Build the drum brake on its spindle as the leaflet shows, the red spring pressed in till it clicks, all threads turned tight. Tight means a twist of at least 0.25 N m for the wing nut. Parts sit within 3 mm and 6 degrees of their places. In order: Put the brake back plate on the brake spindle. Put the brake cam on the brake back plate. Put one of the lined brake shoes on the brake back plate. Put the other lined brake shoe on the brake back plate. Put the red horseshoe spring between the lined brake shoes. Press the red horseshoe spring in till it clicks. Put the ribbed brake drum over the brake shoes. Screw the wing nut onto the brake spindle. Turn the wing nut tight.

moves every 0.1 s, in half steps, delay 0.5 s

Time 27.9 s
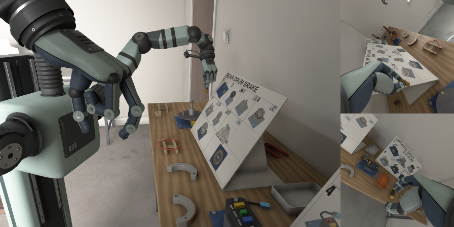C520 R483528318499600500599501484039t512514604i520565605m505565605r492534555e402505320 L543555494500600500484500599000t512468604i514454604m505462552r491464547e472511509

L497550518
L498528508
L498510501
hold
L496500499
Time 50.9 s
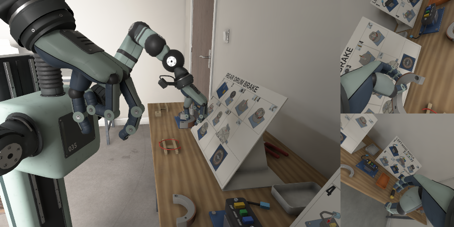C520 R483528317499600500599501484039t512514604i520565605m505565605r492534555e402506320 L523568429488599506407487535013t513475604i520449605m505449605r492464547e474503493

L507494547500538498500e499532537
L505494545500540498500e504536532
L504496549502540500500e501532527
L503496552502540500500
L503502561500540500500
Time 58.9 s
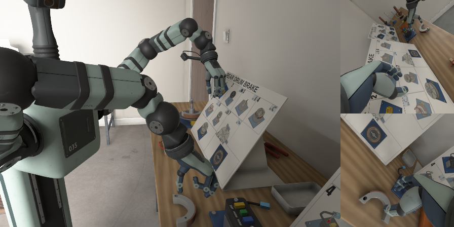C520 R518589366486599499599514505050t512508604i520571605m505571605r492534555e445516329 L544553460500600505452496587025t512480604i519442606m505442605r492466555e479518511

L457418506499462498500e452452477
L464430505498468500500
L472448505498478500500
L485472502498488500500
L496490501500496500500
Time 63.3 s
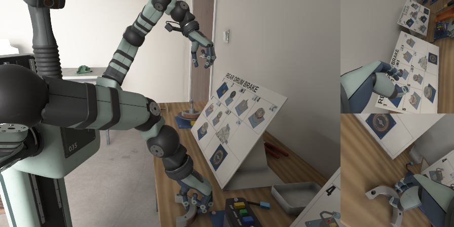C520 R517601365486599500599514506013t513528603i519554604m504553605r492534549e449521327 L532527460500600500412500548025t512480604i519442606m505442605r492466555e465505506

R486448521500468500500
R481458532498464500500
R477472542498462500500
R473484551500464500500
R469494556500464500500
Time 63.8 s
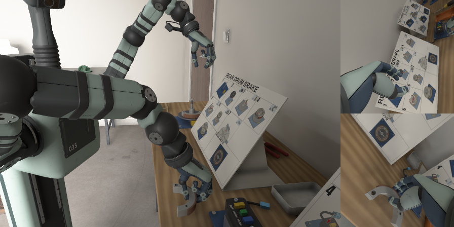C520 R517592367486599498598514516013t513528603i520554604m504554605r492535548e445517327 L532527460500600500412500548025t512480604i519442606m505442605r492466555e465505506

R466496559500462498500
R467496558500462498500
R467496556500464500500e512502509
R470496554500466500500
R473498549500468500500
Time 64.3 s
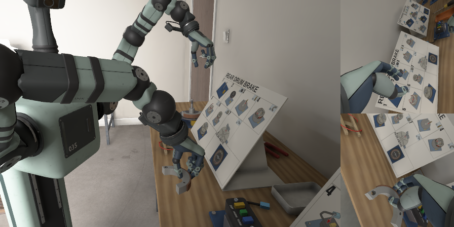C520 R513583374488599493589513543013t513528603i520554604m504554605r492536547e442513328 L532527460500600500412500548025t512480604i519442606m505442605r492466555e465505506

R480498536500478500500
R486498521500486500500
R492498508
hold
hold
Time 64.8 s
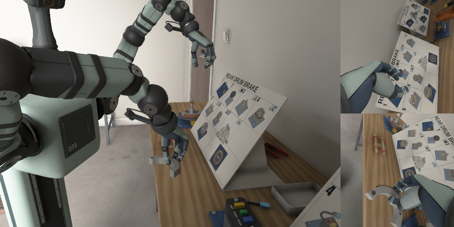C520 R504582391492599489568513572013t513528603i520554604m504554605r492536547e444513331 L532527460500600500412500548025t512480604i519442606m505442605r492466555e465505506

hold
hold
hold
hold
hold
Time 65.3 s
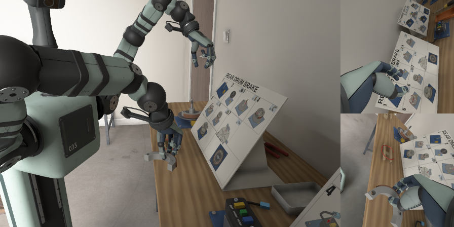C520 R502582396493599488559513580013t513528603i520554604m504554605r492536547e445512333 L532527460500600500412500548025t512480604i519442606m505442605r492466555e465505506

B499502500
B497507500
R500498500 B495515500
R499498504 B492524500
B488533500
B485540500
Rt500515495i498492498m500490496r500501500 B483547501
B482552501
B480557500
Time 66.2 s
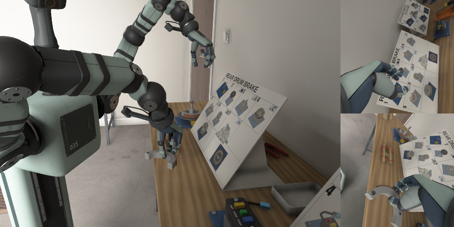C520 R502582400494599489559513580013t513528603i520554604m504554605r492536547e445512336 L532527463500600501412499548025t512480604i519442606m505442605r492466555e465505509

B478561500
B476565500
Rt500517494m500491496 B476568501
B475569501
B475568501
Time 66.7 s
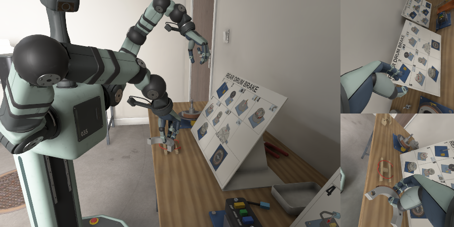C520 R501582422494599489559513580013t513527603i519554605m505553605r492536547e444512359 L531527486500600500412500548025t512480604i519442606m505442605r492466555e464505533

B476567500
B477566500
B478563500
B479558501
B481553501
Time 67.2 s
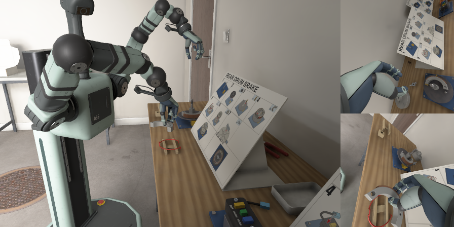C520 R501582463494599488559513580013t512527604i519554605m505553605r492536547e444512396 L531527527500600500412500548025t512480604i519442606m505442605r492466555e463505569

B483547500
B485541500
B488533500
B491526500
B494517500
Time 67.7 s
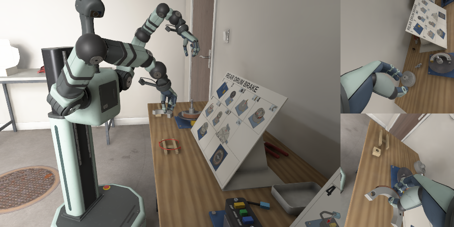C520 R500582495493599488559513580013t512527604i519554605m505553605r492536547e443512431 L530527559500600500412500548025t512480604i519442606m505442605r492466555e462505605

B497509500
hold
hold
hold
hold
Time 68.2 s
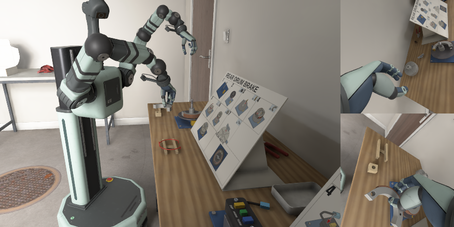C520 R500582518494599488559513580013t512527604i519554605m505553605r492536547e443512453 L529527582500600500412500548025t512480604i519442606m505442605r492466555e462504626

hold
R501488502500496500500
R505476503500488500500 L497498497
R515466514500478498500
R522464528500470498500
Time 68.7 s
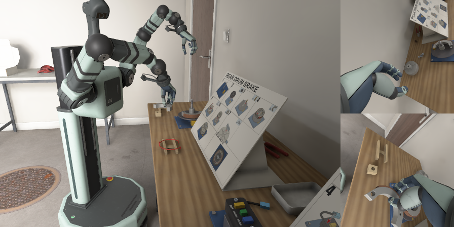C520 R500582518493599489559513580013t512527604i519554605m505553605r492536547e443512455 L529527582500600500412500548025t512480604i519442606m505442605r492466555e462505629

R525476546500466500500
R526490558500466500500
R530504570500464498500
R533510574500462498500
R536512561500460498500
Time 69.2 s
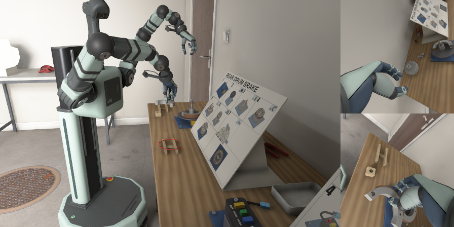C520 R501578520495599488552513585013t512527604i519554605m505553605r492536547e443511457 L529527582500600500412500548025t512480604i519442606m505442605r492466555e462505629

R540510537500460498500
R549508502500460498500
R554508473500462498500
R552510458502468499500
R544512456502474499500
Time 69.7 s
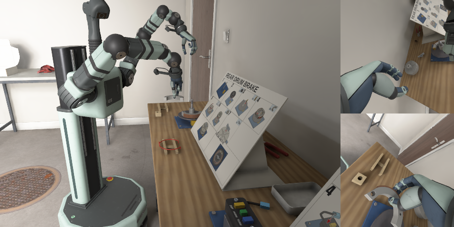C520 R511577538500599487518513597013t512527604i519554605m505553605r492536547e453513473 L529527583500600500412500548025t512480604i519442606m505442605r492466555e462505629

R531516458500482498500
R519520466498490500500
R508516475500496500500
R502510486
R498504493
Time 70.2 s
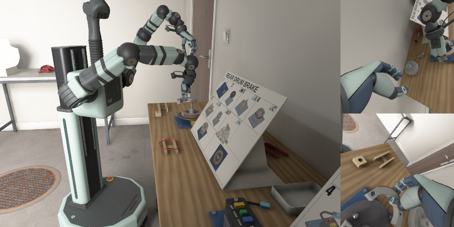C520 R524580535505599489486512598013t512527604i519554605m505553605r492536547e462521485 L529527582500600500412500548025t512480604i519442606m505442605r492466555e462505629

R497502497
hold
hold
R497498497
hold
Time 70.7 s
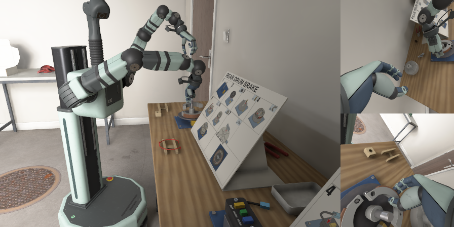C520 R529584528506599489479512597013t512527604i519554605m505553605r492536547e465526486 L529527582500600500412500548025t512480604i519442606m505442605r492466555e462505629

hold
hold
R496498499
R494500499501502502500
R493502496501504502500
R491504496501504502500
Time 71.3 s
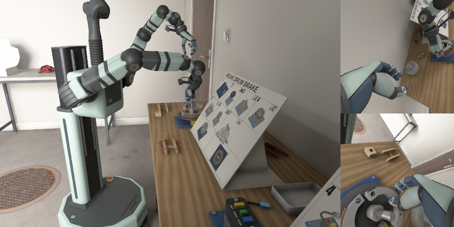C520 R529584528507599489479512597013t512527604i519554605m505553605r492536547e465526485 L529527583500600500412500548025t512480604i519442606m505442605r492466555e462505629

R494504499501502502500
R496508499
R496512499
R496514499
R498516500500502502500
R499516498500504502500
R501512496500506502500
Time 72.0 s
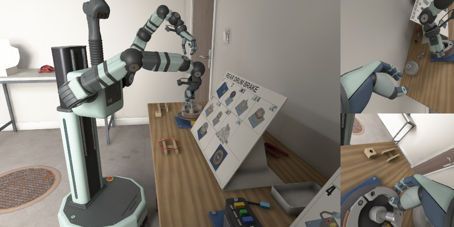C520 R528586528504599490481510598013t512527604i519554605m505553605r492536547e465526484 L529527582500600500412500548025t512480604i519442606m505442605r492466555e462505629

R501506496500508500500
R501502496500510500500
R499500496500508500500
hold
Rt502516494
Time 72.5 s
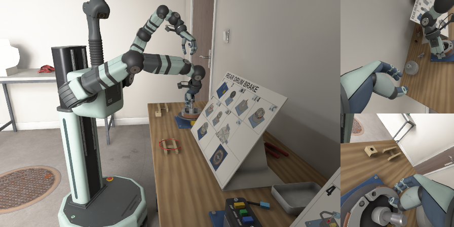C520 R528590528503599490482510598013t512527604i519554605m505553605r492536547e466528484 L529527583500600500412500548025t512480604i519442606m505442605r492466555e462505629

hold
hold
R499498498t501508498i500496499m500495498
R499496498t499500500i500499500m500499500
Rt500499500i500501500m500501500
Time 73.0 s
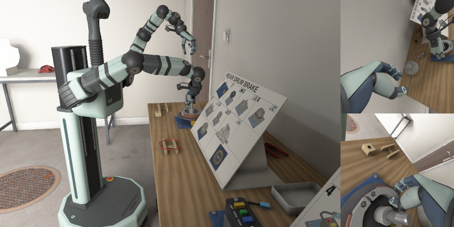C520 R528591527501599490488510599013t512528603i519554605m505554605r492536547e466528483 L529527583500600500412500548025t512480604i519442606m505442605r492466555e462505629

R497494497
Rt500499500i500501500m500501500
R499494498t500499500
R499490498t500497500i499502500m500502500
R496482499i499502499m500502499
R495466503i499502499
R496452509i500500499
R496440515502502500500t500498500i501499500r500499501
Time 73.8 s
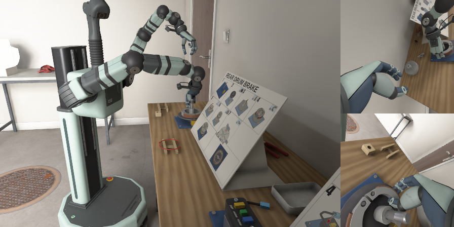C520 R528590527501599490488510599017t512526604i519556605m505556605r492536547e466528483 L529527583500600500412500548025t512480604i519442606m505442605r492466555e462505629

R496432517502504500500i501499501m500500501r500499504
R491428510504510499500t500497501i501500501r500498505
R486430497506518500500r500498505
R481446470511528499500r500499504
R476468450514534495500
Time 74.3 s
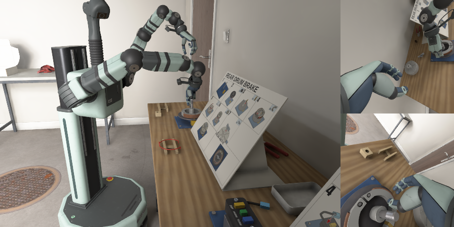C520 R529585527502599490488510599022t512523604i518559604m505558605r492536547e465526484 L529527582500600500412500548025t512480604i519442606m505442605r492466555e462505629

R471490435513536491500t501500500r500500502e458486390
R467508428513536491500e454502383
R464518425511534490500e445512385
R462520424511534488500
R463518428511534488500
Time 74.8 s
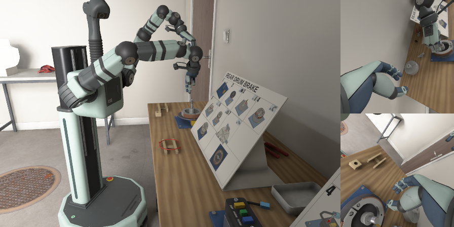C520 R527568530501600493498507600025t512520605i520558605m505558605r492534553e460519481 L529527583500600500412500548025t512480604i519442606m505442605r492466555e462505629

R464518431511534490500
R465520429511534490500
R466522425513536491500
R464522425513536489500
R464520425511536488500
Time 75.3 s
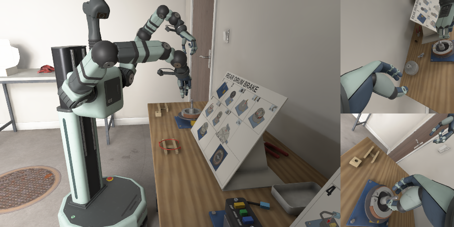C520 R520568512508600504530494595025t513520605i520558605m505558605r492534555e446518451 L529527582500600500412500548025t512480604i519442606m505442605r492466555e462505629

R464520425511536488500
R464520425511536490500
R463522427511536490500
R465522427511536488500
R465520427511536488500
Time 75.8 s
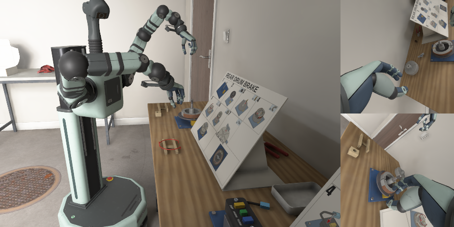C520 R510574491521597510560479577025t513520605i520558605m505558605r492534555e426526431 L529527582500600500412500548025t512480604i519442606m505442605r492466555e462505629

R465522427511536490500
R466520429511534490500
R468518432511534490500
R469518436511532490500
R472518441508530492500
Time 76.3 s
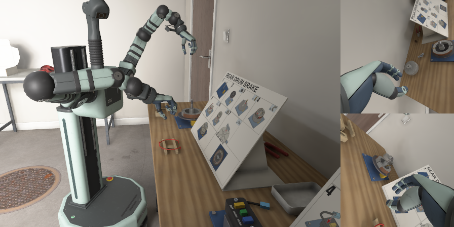C520 R501580471535593511579465551025t513520605i520558605m505558605r492534555e405540420 L529527582500600500412500548025t512480604i519442606m505442605r492466555e462505629

R478514455506522493500
R486506474503514497500
R493502488502508499500
hold
hold
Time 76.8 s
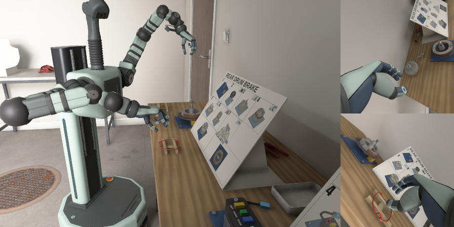C520 R493585453546588508586453520025t513520605i520558605m505558605r492534555e385559418 L529527582500600500412500548025t512480604i519442606m505442605r492466555e462505629

R498498501
hold
hold
hold
hold
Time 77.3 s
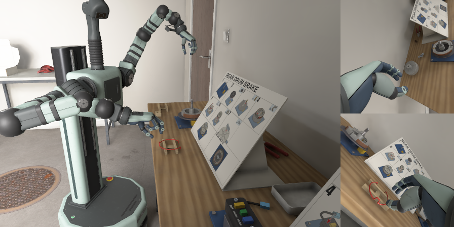C520 R490588445550587506586450508025t513520605i520558605m505558605r492534555e379566419 L529527582500600500412500548025t512480604i519442606m505442605r492466555e462505629

hold
R500498502
R499498504
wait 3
R499508506t500504500i500497500m500496500
R499518510t500503500i500499500m500498500
R503528513500498498500t500510498i500496499m500495498r500500499
R506536516499496498500t500502500i500498500m500498500r500500501
R511538513t500504499i500498500m500498499r499500500
R512534509500498500500t501509497i500495499m500495498r500500498
R511524505t500498500i500499500m500500501r499500500
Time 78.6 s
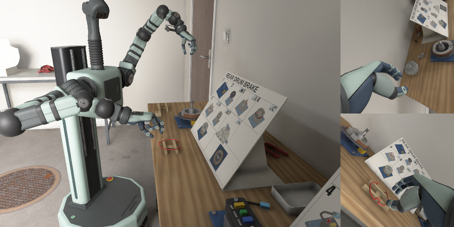C520 R490588446550587506586450508025t513520605i520558605m505558605r492534555e379566419 L529527582500600500412500548025t512480604i519442606m505442605r492466555e462505629

R507516504t500503499i500498499m500498500r501500500
R503508503t499494502i500502501m500502501r500500501
hold
hold
hold
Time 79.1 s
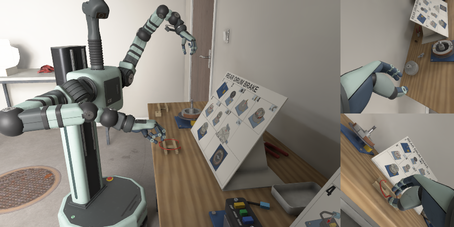C520 R492596449550586506586449509014t513527604i520554605m505554605r491534555e381565419 L529527582500600500412500548025t512480604i519442606m505442605r492466555e462505629

Rt500501500i500498500m500499500
Rt500505500i500495500m500496500
Ri500495500
Rt500505500i500494500m500496500
Rt500504500i500494500m500496500
Rt500504500i500494500m500496500
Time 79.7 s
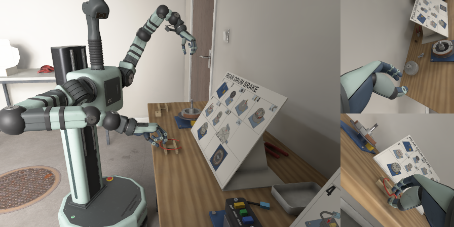C520 R494600449550586506586450510015t512526604i520554605m505553605r491534555e383564418 L529527582500600500412500548025t512480604i519442606m505442605r492466555e462505629

Rt500504500i500495499m500496500
Rt500505500m500496500
Rt500501499m501500500
Rt501505498i499497499m500499499r500500499
Rr500500497
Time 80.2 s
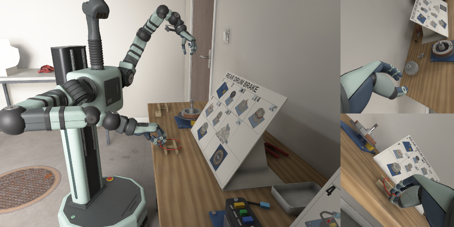C520 R494599449550586506586450509004t512531604i520547606m505548605r491534555e383564418 L529527582500600500412500548025t512480604i519442606m505442605r492466555e462505629

Rt501505498i499496499m500498499
hold
Rr500500498
hold
Rr500501498
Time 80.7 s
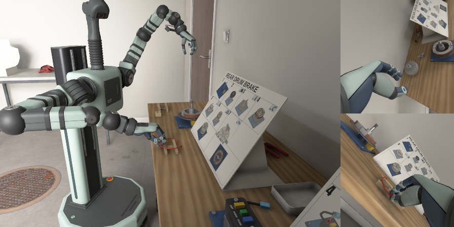C520 R494599449550586506586450509000t512535604i520542605m505545605r491534555e383564418 L529527582500600500412500548025t512480604i519442606m505442605r492466555e462505629

R500490500
R500478500
R500460502
R499444506
R501426511
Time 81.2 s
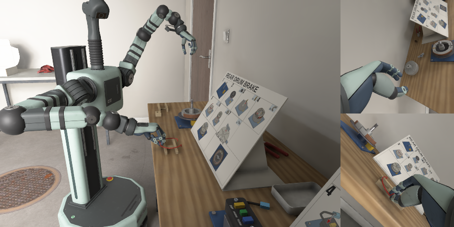C520 R494599449550586506586450509000t512535604i520542605m506544605r491534551e383564418 L529527582500600500412500548025t512480604i519442606m505442605r492466555e462505629

R505416520500500502500
R511418538499500504500
R518428558497502503500
R525444579e574410509
R531456595500500502500
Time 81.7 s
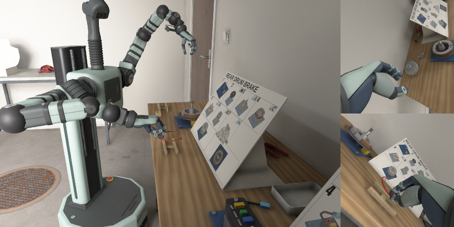C520 R494592450550586506586449510000t512535604i520542605m506544605r491535550e383563418 L529527582500600500412500548025t512480604i519442606m505442605r492466555e462505629

R534464602499500504500
R535464604
R534468602500502502500
R533470597
R532468599500500502500
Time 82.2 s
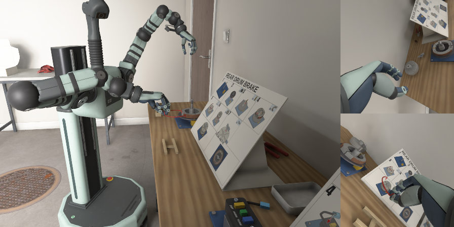C520 R499572464548587505587451509000t512535604i520542605m506544605r491535550e395545418 L529527582500600500412500548025t512480604i519442606m505442605r492466555e462505629

R532468599500500502500t502505499e572436591
R532476599500500502500e567452592
R530492592500500502500e563466586
R525520572500500502500
R520544551
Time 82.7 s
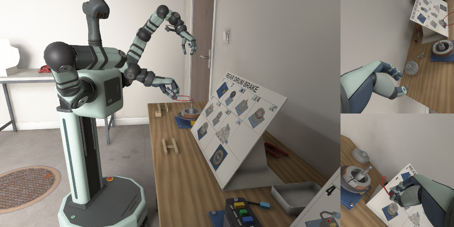C520 R509564490546589504588454509000t512535604i520542605m506544605r491535550e418518433 L529527582500600500412500548025t512480604i519442606m505442605r492466555e462505629

R514560526
R510560511500500500500
R503544503
R500524500
R498510500
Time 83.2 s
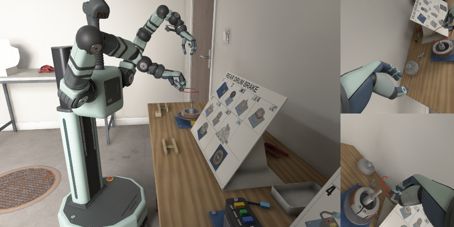C520 R517563513544590503589456509000t513535604i520542605m506544605r491535550e435506456 L529527583500600500412500548025t512480604i519442606m505442605r492466555e462505629

R498504500
hold
hold
hold
hold
